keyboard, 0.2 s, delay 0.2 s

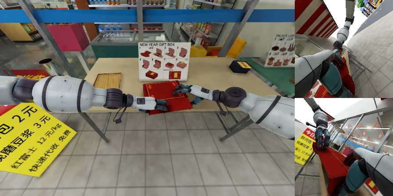R 230 480 429, -48 82 30, -71 -57 42, 105, tips 21 -3 154, 30 121 155, 5 122 154. L 48 479 341, 46 83 31, -89 46 9, 102, tips 21 3 153, 30 -119 155, 6 -119 154. Base. Head 0 48. Camera 1345, 0 74 67, 100 0 0

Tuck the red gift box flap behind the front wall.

R> d1 w1 thumb 0 0 1 L> r4 s1 x3
